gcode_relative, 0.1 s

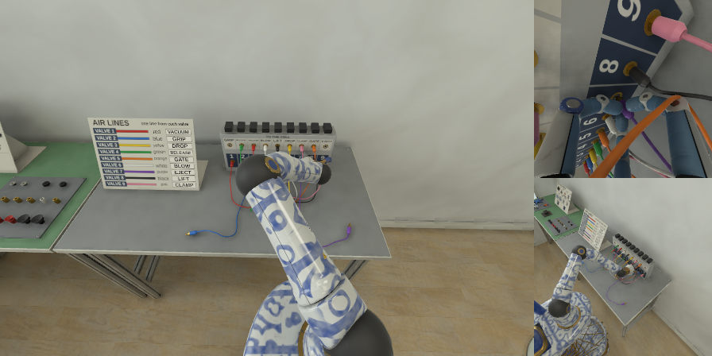R 705 7 916, 78 12 -62, -63 14 -77, 9, tips 0 -10 131, 13 6 133, -12 6 133. Base. Head 0 48. Camera 19 151 1593, 67 0 -74, 0 -100 0

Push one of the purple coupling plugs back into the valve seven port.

G91 G1 X-3.0 Y-0.1 Z-0.5 A-1.0 B-2.7 C-0.5 S19.3
M100 (thumb) 0.0 -1.3 0.2
M100 (index) 1.7 0.8 0.7
M100 (middle) -1.7 1.3 0.7
